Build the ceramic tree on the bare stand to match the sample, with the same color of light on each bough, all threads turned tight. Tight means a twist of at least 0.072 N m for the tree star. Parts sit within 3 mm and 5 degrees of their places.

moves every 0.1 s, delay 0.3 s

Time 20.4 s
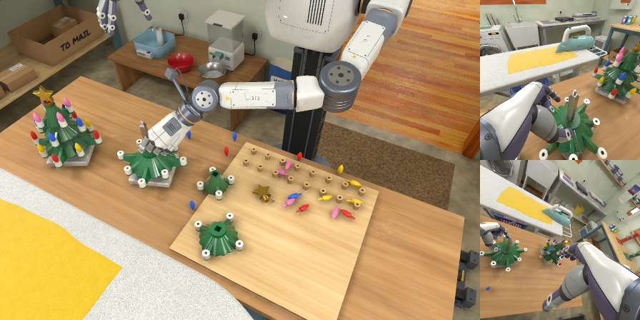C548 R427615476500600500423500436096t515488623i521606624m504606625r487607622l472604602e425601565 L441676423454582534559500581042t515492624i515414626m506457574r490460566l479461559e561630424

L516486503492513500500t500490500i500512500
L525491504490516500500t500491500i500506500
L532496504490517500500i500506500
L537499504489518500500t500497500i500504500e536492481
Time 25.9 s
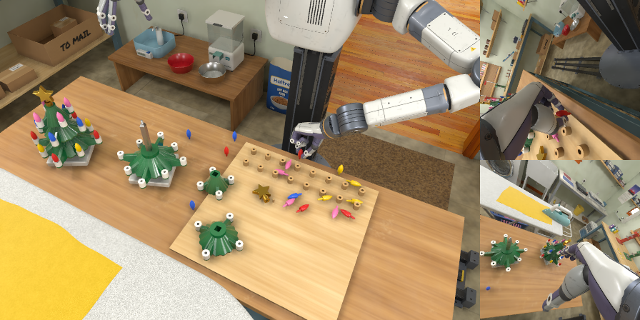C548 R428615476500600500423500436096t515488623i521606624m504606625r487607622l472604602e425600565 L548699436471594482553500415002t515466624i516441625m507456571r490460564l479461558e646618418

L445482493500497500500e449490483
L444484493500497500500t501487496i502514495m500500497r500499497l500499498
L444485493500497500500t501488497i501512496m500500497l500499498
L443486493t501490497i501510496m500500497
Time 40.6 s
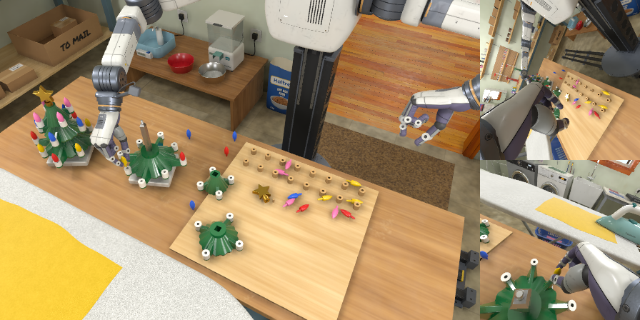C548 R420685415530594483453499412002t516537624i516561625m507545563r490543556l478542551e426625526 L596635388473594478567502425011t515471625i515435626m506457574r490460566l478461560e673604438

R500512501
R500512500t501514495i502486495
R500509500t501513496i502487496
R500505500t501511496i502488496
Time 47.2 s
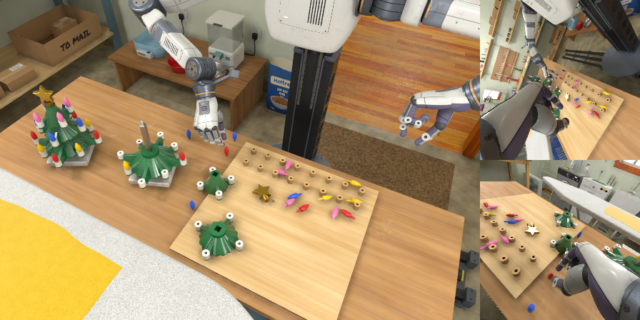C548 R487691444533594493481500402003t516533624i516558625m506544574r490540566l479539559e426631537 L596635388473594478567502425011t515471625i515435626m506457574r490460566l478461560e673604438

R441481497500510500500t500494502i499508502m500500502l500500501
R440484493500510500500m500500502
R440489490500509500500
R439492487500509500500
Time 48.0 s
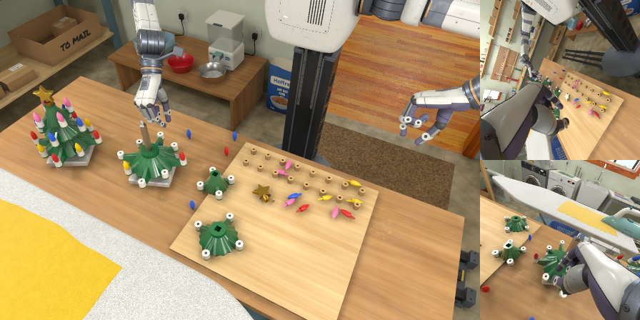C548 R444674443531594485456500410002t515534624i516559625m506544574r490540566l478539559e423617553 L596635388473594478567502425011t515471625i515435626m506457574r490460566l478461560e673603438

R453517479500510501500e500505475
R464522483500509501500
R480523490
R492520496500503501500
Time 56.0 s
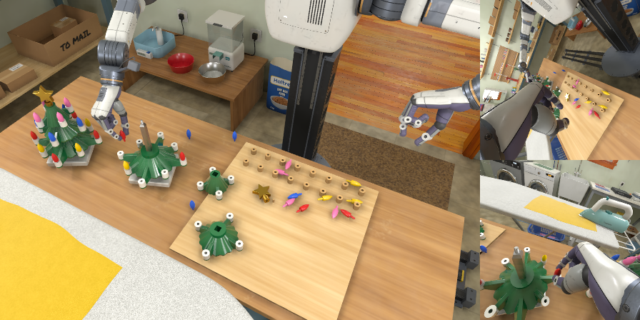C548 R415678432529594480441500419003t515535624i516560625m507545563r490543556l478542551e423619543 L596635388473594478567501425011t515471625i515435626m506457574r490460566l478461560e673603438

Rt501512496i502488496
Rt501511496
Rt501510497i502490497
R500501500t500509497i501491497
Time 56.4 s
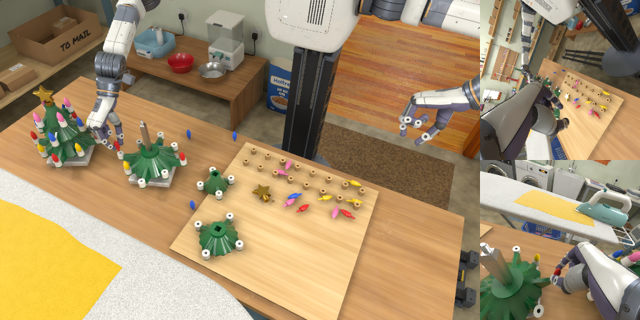C548 R411685430527594479438500422003t515535624i516560625m507545563r490543556l478542551e423621540 L596635388473594478567502425011t515471625i515435626m506457574r490460566l478461560e673603438

R501503500499500500500t501509498l500500499
R501506501498500500500
R501509501
R500511501t500508498i501492498
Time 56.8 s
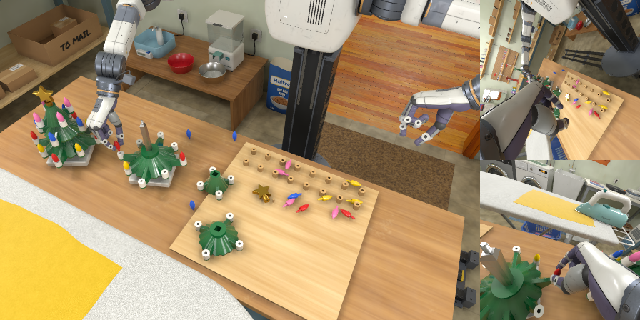C548 R411685430527594478438500422003t515535624i516560625m507545563r490543556l479542551e423621540 L596635388473594478567502425011t515471625i515435626m506457574r490460566l478461560e673603438

R500512500t500506498i501494498l500500501
R500511500t501505499i501495499m500500501r500499501
Rt501503499i501496499m500499502r500499502l501499502
R500503500i500497499m500499504r500499503l501499503
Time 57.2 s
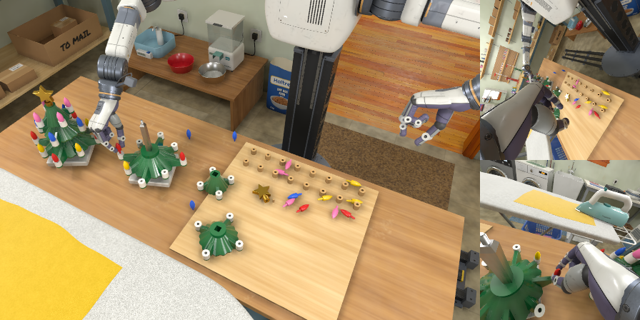C548 R412688430527593477438499422003t515535624i516560625m507545563r490543556l478542550e424623541 L596635388473594478567502425011t515471625i515435626m506457574r490460566l478461560e673603438

Rt500502499i500497499m500499504r500499503l501499503
Ri500498499m500500504r500499503l500499503
Rt500505499i501495499
Rt500509498i501491498m499500500r499500500l501500500
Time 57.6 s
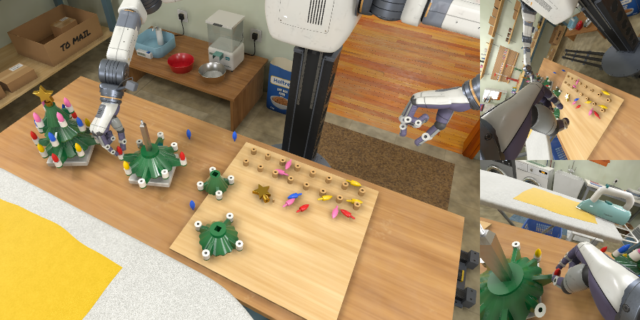C548 R412690430527593477438498422003t515534624i516560625m507544565r490542558l478541553e424624540 L596635388473594478567502425011t515471625i515435626m506457574r490460566l478461560e673603438

Rt501513496i502487496m500500497r500501498l501501498
Rt501511496i502488496
Rt500507498i501493498
Rt500502499i500498499m500500501r500499501l500499501
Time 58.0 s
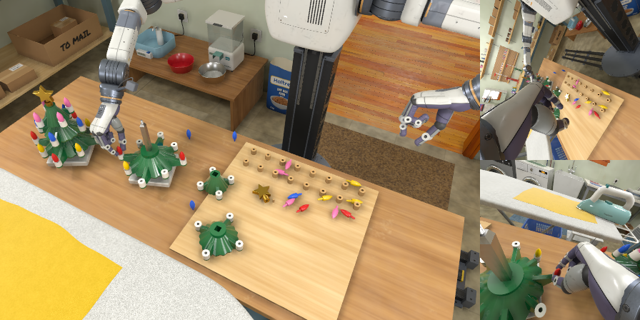C548 R412690430527593477438498422002t515535624i516560626m506544568r490541560l479540555e424624540 L596635388473594478567502425011t515471625i515435626m506457574r490460566l478461560e673603438

Rt500499500i500502500m500500502
Rt500497500i499503500
Rt500495500i499505500
Rt500494500i499505500m500500502r500500502l500500502
Rt500496500i500503500l500500503
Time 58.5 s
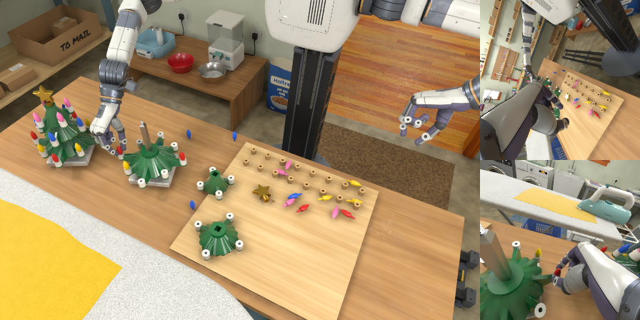C548 R412690430527593477438498422004t515533624i516561625m507544567r490541560l478540554e424624540 L596635388473594478567502425011t515471625i515435626m506457574r490460566l478461560e673603438

Rm499501503r500500502
R500497500m499500502r500500502
R498488502m500500502r500500502l500500502
R496476503500499501500m500500502r500500502
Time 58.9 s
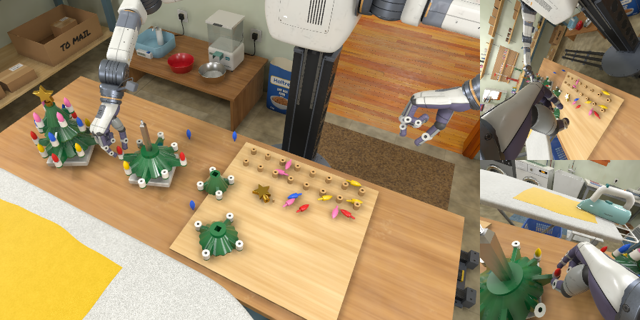C548 R412691430527593477438499422012t515528624i515566625m507544569r490541562l478540557e424624540 L596635388473594478567502425011t515471625i515435626m506457574r490460566l478461560e673603438

R498459504500495502500m500500502r500500502
R502447504500491503500m500500502l501499501
R511441501500488503500r500499501e497479509
R522442497500487504500m500500502r500499501e497478501
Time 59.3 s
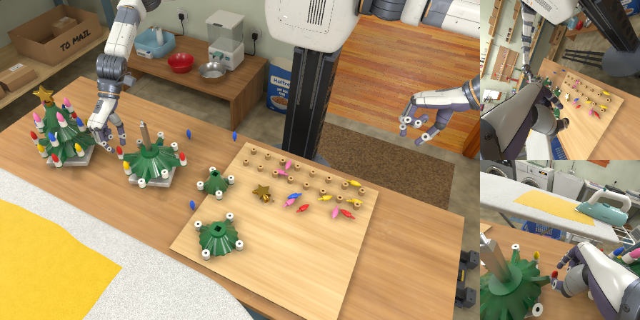C548 R411685431527594477439498421013t515528624i515566625m506544572r490541564l478540559e424622541 L596635388473594478567502425011t515471625i515435626m506457574r490460566l478461560e673603438

R534448492501487504500m500500501e498482495
R541453488501488504500
R547461486501488503500
R551465484500488503500
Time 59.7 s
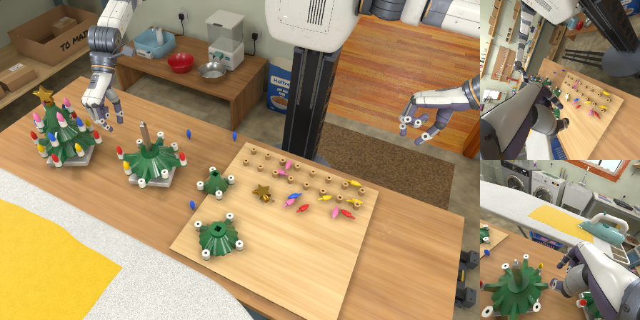C548 R416663431525595481452495413013t515528624i515566625m506544574r490540566l479539560e422615545 L596635388473594478567502425011t515471625i515435626m506457574r490460566l478461560e673603438

R555471483500488503500
R557477482500488504500
R558483481500488503500
R560487480500488503500
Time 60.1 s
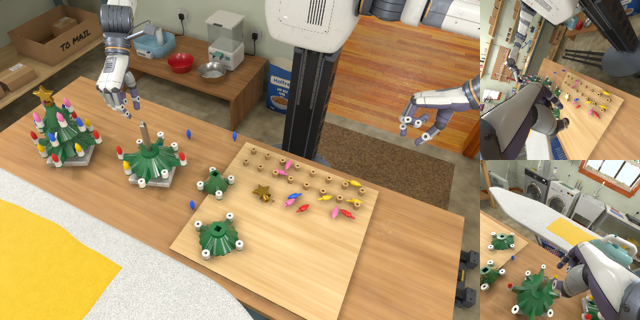C548 R434648426523596485466494406012t515528624i515566625m506544574r490540566l479539560e422610540 L596635388473594478567502425011t515471625i515435626m506457574r490460566l478461560e673604438

R561491480501488503500e508493461
R561495480501488504500e510493460
R561500480500489504500e512494459
R561504480500489503500
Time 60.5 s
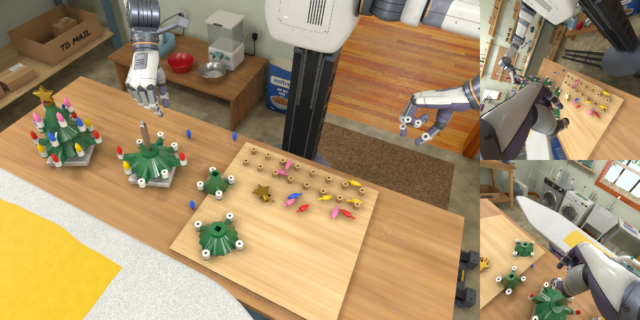C548 R456642419521597489482493402012t515528624i515566625m506544574r490540566l479539560e423608528 L596635388473594478567501425011t515471625i515435626m506457574r490460566l478461560e673604438

R560508480500489503500
R559511480500489503500
R559516480500489503500
R558519480500489503500
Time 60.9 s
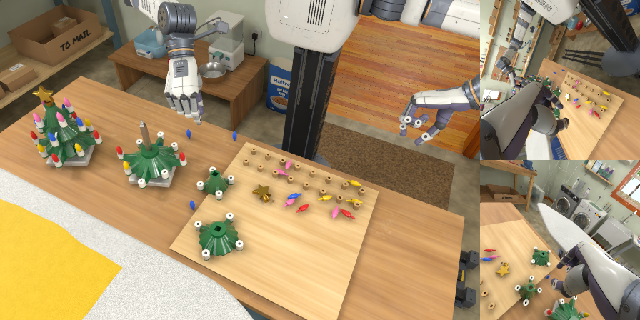C548 R480642411517598493497493400012t515528624i515566625m506544574r490540566l479539560e428606512 L596635388473594478567501425011t515471625i515435626m506457574r490460566l478461560e673604438

R556522481500489503500
R556526482500489503500
R554530482500489504500
R552533482500488504500
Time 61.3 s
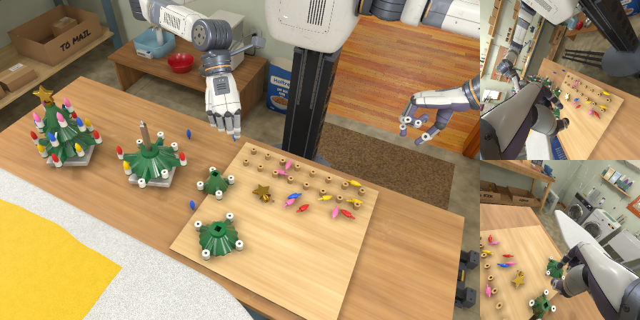C548 R502648404514599495512494401012t515528624i515566625m506544574r490540566l479539560e437608496 L596635388473594478567501425011t515471625i515435626m506457574r490460566l478461560e673604438

R549536483500488504500
R547540485500488503500
R543544486500489503500
R540548487500489503500
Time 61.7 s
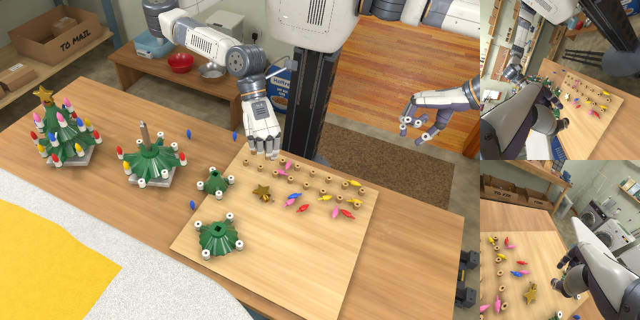C548 R522660397509600498527496404012t515528624i515566625m506544574r490540566l479539560e450612482 L596635388473594478567501425011t515471625i515435626m506457574r490460566l478461560e673604438

R535552488500488504500
R529554490500488504500
R520552493499489503500
R512547496499491502500
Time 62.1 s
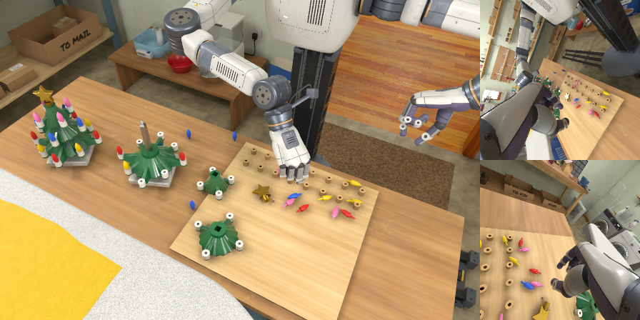C548 R538677392505600500542498409012t515528624i515566625m506544574r490540566l479539560e464620472 L596635388473594478567501425011t515471625i515435626m506457574r490460566l478461560e673604438

R505536499499494501500
R501524500500497501500
R500513500
hold
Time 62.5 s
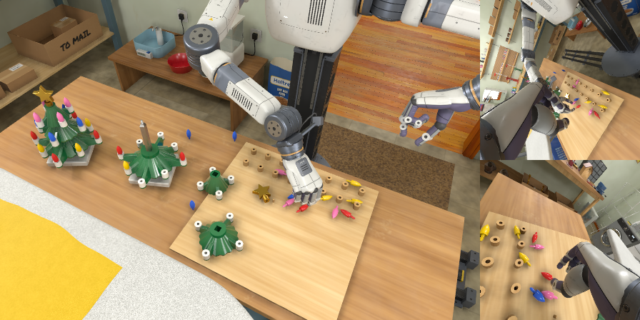C548 R546696389501600500554500416012t515528624i515566625m506544574r490540566l479539560e476630469 L596635388473594478567502425011t515471625i515435626m506457574r490460566l478461560e673604438

hold
hold
R500505500500501500500
R500510500
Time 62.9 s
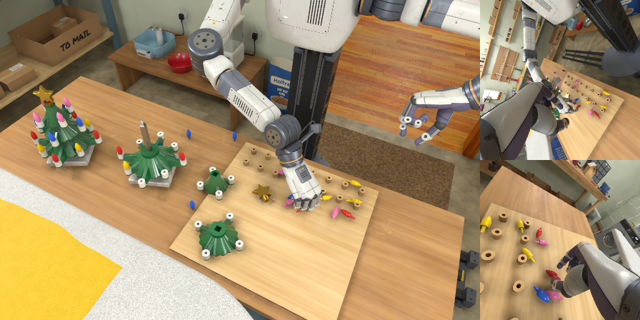C548 R546701389500600500556500417012t515528624i515566625m506544574r490540566l479539560e478633469 L596635388473594478567502425011t515471625i515435626m506457574r490460566l478461560e673604438

R501514501
R500512500
R500507500
R500503500
hold
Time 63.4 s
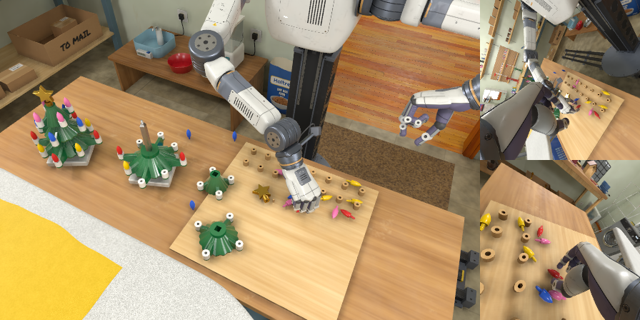C548 R546704389500600500555500416012t515528624i515566625m506544574r490540566l479539560e479634469 L596635388473594478567502425011t515471625i515435626m506457574r490460566l478461560e673604438

hold
Rt500504500i500495500
R500502500
Rt500504500i500495500
Ri500498499
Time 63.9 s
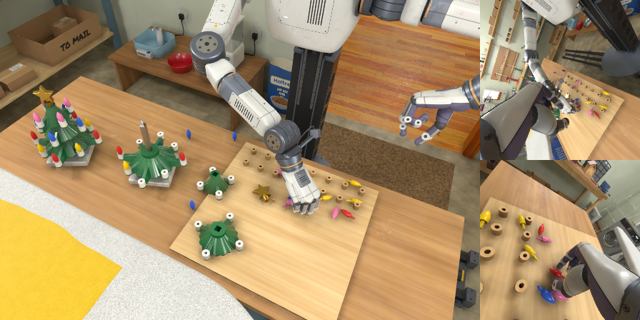C548 R546706389500600500555500416012t515528624i515566625m506544574r490540566l479539560e480635469 L596635388473594478567502425011t515471625i515435626m506457574r490460566l478461560e673604438

Rt501509498i502489497m500500499r500500499l500500499
Rt502520493i504478492m500500497r500500497l500500497
Rt504530486i506470485l501500497
Rt504531485i506471485m500500497r500500497
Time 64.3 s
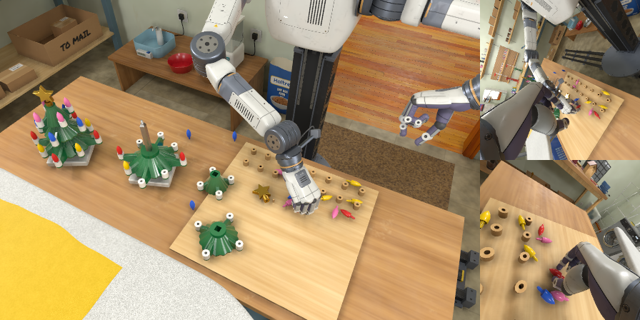C548 R546706389500600500555500416006t515532624i515562625m506544574r490540566l479539560e480635469 L596635388473594478567502425011t515471625i515435626m506457574r490460566l478461560e673604438

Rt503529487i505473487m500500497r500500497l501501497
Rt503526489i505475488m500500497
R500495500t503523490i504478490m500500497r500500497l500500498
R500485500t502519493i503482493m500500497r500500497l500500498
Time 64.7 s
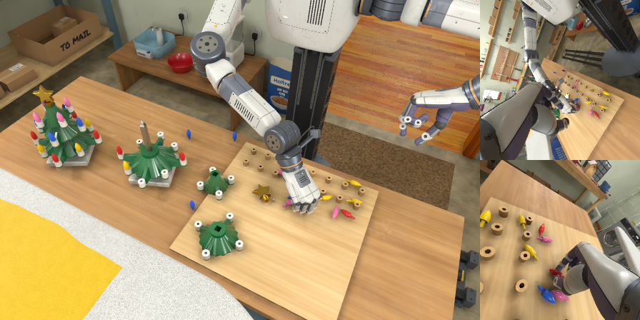C548 R546706389500600500555500416001t515535623i516558624m506544571r490540562l479539557e480635469 L596635388473594478567502425011t515471625i515435626m506457574r490460566l478461560e673604438

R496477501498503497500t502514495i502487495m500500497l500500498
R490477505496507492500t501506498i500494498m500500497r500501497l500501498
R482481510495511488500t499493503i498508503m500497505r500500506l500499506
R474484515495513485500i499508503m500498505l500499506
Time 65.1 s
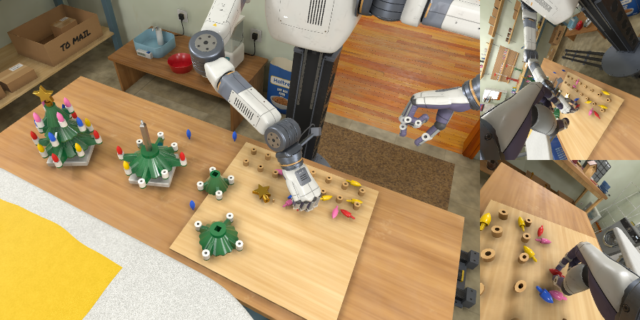C548 R546702389500600500555500416000t515536623i516557624m507544567r491540559l479540553e479634469 L596635388473594478567502425011t515471625i515435626m506457574r490460566l478461560e673604438

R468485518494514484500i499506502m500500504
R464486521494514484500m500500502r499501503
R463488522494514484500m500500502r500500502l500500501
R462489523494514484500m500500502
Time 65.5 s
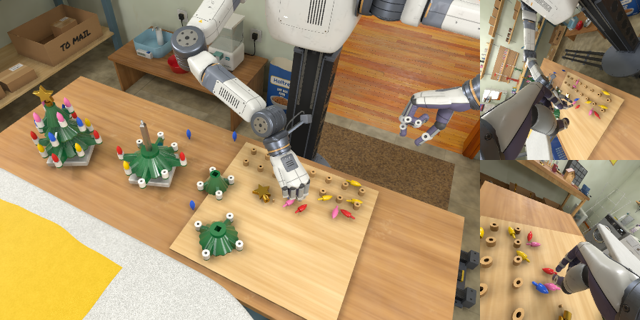C548 R539695393515598492541486410000t515535624i516559625m507542570r491540564l479539558e467634475 L596635388473594478567502425011t515471625i515435626m506457574r490460566l478461560e673604438

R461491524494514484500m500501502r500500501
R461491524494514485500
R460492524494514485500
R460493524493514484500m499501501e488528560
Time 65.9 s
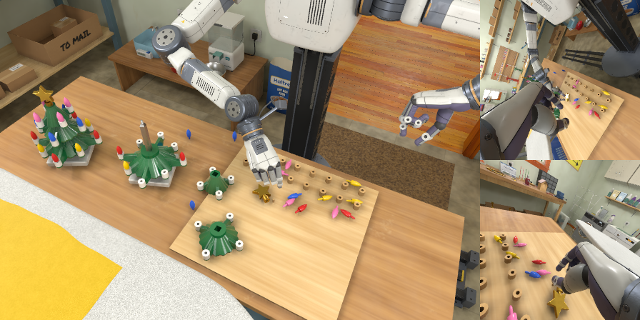C548 R525690401533592479519472406002t515534625i516560626m507542572r490540566l478539559e450643492 L596635388473594478567502425011t515471625i515435626m506457574r490460566l478461560e673604438

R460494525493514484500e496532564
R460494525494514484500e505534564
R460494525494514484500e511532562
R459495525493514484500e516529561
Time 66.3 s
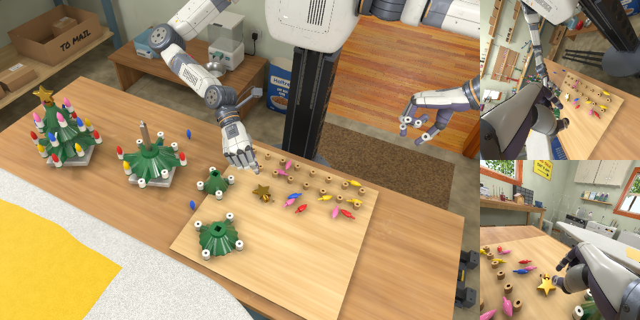C548 R511686410546581464495462408003t515534625i516560626m506543574r490540566l478539559e442653514 L596635388473594478567502425011t515471625i515435626m506457574r490460566l478461560e673604438

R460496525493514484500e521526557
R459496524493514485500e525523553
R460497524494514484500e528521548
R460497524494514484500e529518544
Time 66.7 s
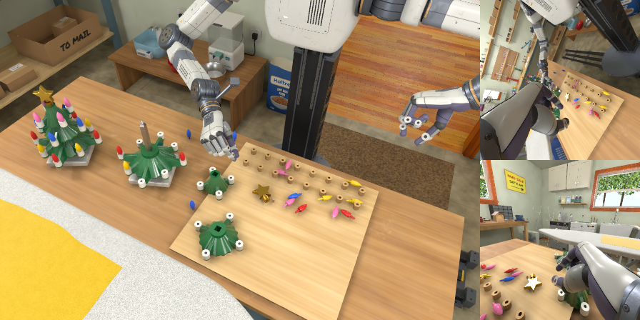C548 R495683419554567449470458414003t515534625i516560626m506544574r490540566l478539559e445664538 L596635388473594478567502425011t515471625i515435626m506457574r490460566l478461560e673604438

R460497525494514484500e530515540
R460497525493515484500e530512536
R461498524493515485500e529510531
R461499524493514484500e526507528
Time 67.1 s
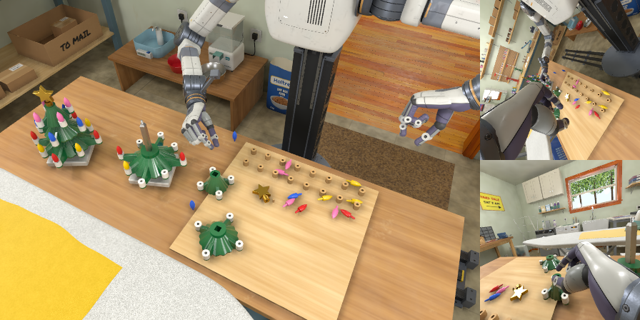C548 R480681428555551434446461425003t515534625i516560626m506544574r490540566l478539559e455672557 L596635388473594478567502425011t515471625i515435626m506457574r490460566l478461560e673604438

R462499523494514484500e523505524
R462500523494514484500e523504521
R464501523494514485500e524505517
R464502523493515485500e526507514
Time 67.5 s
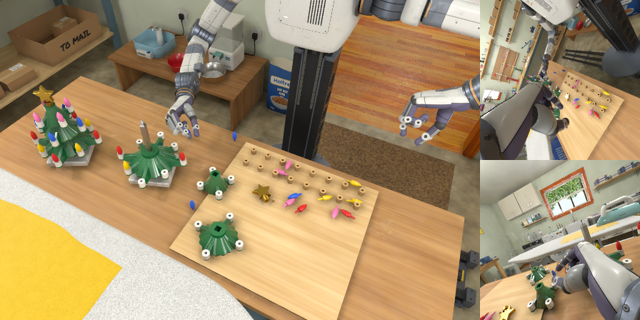C548 R465679437550533420426468441003t515534625i516560626m506544574r490540566l478539559e465676570 L596635388473594478567502425011t515471625i515435626m506457574r490460566l478461560e673604438

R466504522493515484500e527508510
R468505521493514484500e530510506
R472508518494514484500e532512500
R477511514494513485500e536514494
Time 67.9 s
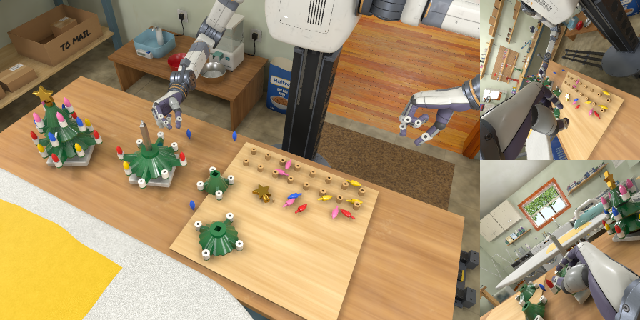C548 R450679446539517409411481458003t515534625i516560626m506544574r490540566l478539559e473677577 L596635388473594478567502425011t515471625i515435626m506457574r490460566l478461560e673603438

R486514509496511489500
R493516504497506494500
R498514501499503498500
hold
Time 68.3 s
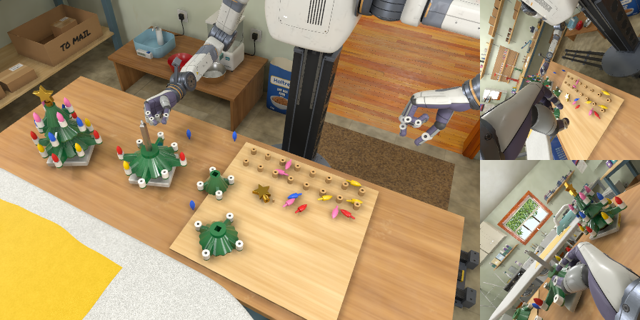C548 R439682452524502403403497476003t515534625i516560626m506544574r490540566l478539559e485681579 L596635388473594478567502425011t515471625i515435626m506457574r490460566l478461560e673604438

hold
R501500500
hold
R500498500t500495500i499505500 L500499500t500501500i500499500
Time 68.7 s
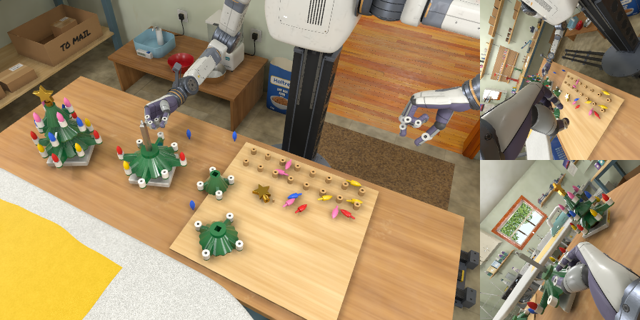C548 R438686453520500402402500480003t515534625i516560626m506544574r490540566l478539559e489683577 L596635388473594478567502425011t515471625i515435626m506457574r490460566l478461560e673604438

R500489499t500494500 L500491500500498500500
R499476500e512505495 L499485500499496500500
R498459503i500503500e516506492 L497490500497491500500
R494448507500500499500e514506491 L493503500495486500500
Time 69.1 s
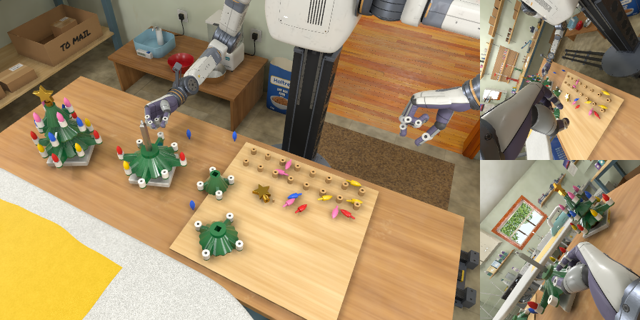C548 R438686452520500402402500480006t515532625i515562625m506544574r490540566l478539559e489683577 L596635388473594478567502425011t515472625i515435626m506457574r490460566l478461560e673604438

R491447511499499498500e508504492 L491515500495482500500
R489457514498499495500e499501497 L489523500494480500500
R490474511496499490500 L488528500494479500500
R494487507494498485500 L488530500494479500500
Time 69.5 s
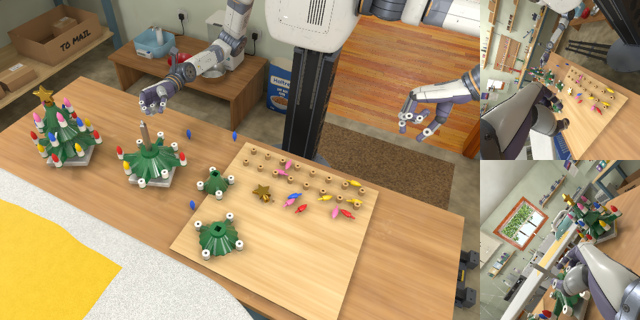C548 R437670454520500402402501480011t515528625i515565625m506544574r490540566l478539559e494685575 L594633388477593471576498435012t515472625i515434626m506456574r490460566l478461560e674603440

R496495503493497481500 L488531499494479500500
R497497502492497480500 L489532499493480500500
R497497502492497480500 L488532499493480500500
R497497503492497480500 L488533500494480500500
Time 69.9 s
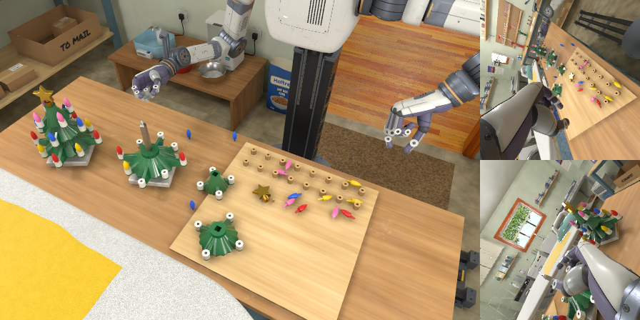C548 R434660458522492403404514477012t515528625i515565625m506544574r490540566l478539559e494685574 L590644387487590459591494459012t515472625i515434626m506456574r490460566l478461560e678605445

R497497503492496480500 L488532499494480500500
R497497503492495480500 L489533499494480500500
R497497503492495480500 L488533499493479500500
R497497503491495480500 L488533499493479500500
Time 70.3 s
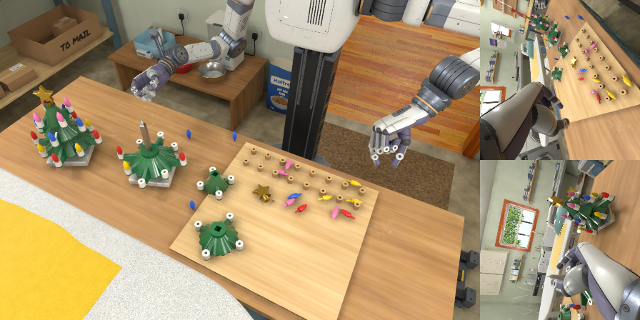C548 R433658459521476405412536471012t515528625i515565625m506544574r490540566l478539559e494685573 L586656386500587450598491485012t515472625i515434626m506456574r490460566l478461560e679606447

R497497503491495480500 L488534499493479500500
R498497503491494481500 L490533497494479500500
R498497503491494482500e499500498 L489533497494479500500e474513472
R498497502491493482500 L489532497493479500500e470515470
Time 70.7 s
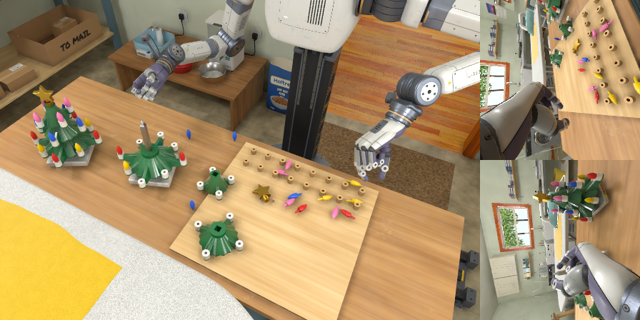C548 R431656460519459411426554460012t515528625i515565625m506544574r490540566l478539559e492684574 L582669386515582445599491513012t515472625i515434626m506456574r490460566l478461560e675608442

R497497502491493481500 L489532498493480500500
R497497503491493481500 L490532498493479500500
R497497503490493482500 L491532498493479500500
R498497503490492482500 L491531498493479500500
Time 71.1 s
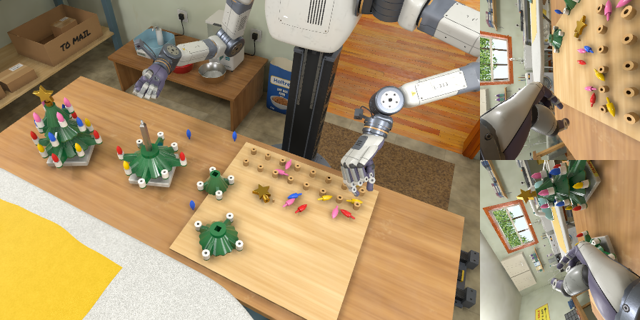C548 R430654462514445418445565447012t515528625i515565625m506544574r490540566l478539559e492684574 L579681385530578445592493540012t515472625i515434626m506456574r490460566l478461560e666613431

R498497502490492483500 L492528498494480500500
R498497503490491482500 L494525498495482500500
R497497503489491483500 L496521499496488499500
R497497503489491483500 L499518500498493499500
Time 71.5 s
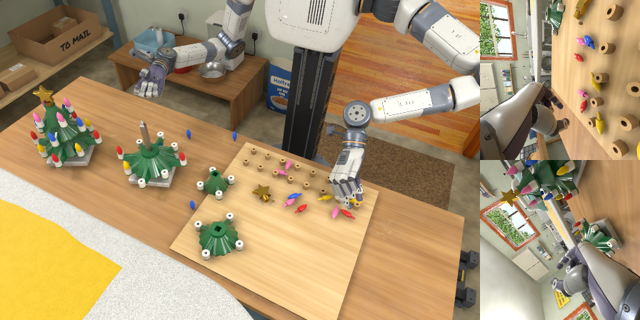C548 R429653463507432427467568434012t515528625i515565625m506544574r490540566l478539559e492685572 L576693384545573448577497563012t515472625i515434626m506456574r490460566l478461560e652623422

R498497503489491483500 L500511500
R498497503490491483500
R498496503489490484500 L500500500
R498497503489490484500
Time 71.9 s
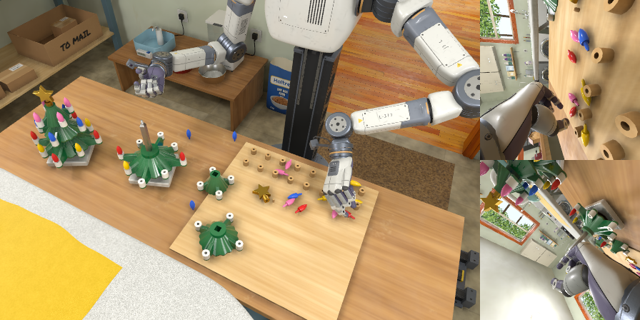C548 R428651465498422437491562422012t515528625i515565625m506544574r490540566l478539559e494687568 L575701384553571453567500574012t515472625i515434626m506456574r490460566l478461560e642632419

R498497502488490485500e497502494
R498497502489491486500 Le499497498
R498498502493494490500
R499499501
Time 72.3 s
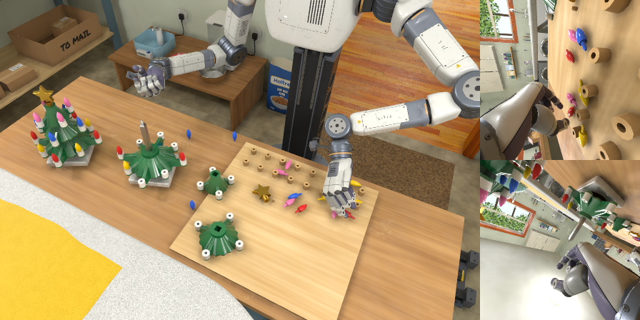C548 R427650466487415448514550415012t515528625i515565625m506544574r490540566l478539559e494688564 L575701384553571453567500574012t515472625i515434626m506456574r490460566l478461560e642632419

hold
hold
R500499501495496495500
R499498502491492489500
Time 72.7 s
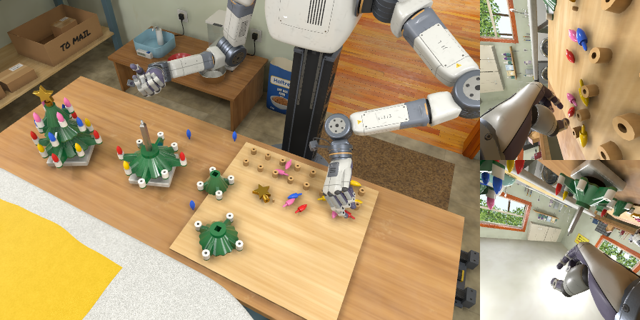C548 R426649467481413454526540412012t515528625i515565625m506544574r490540566l478539559e494688563 L575701384553571453567500574012t515472625i515434626m506456574r490460566l478461560e642632419

R498497503488489486500e497501493
R497496503488489486500e491498499
R497496503487489486500e492499498
R497496503487489486500
R498497503487489486500
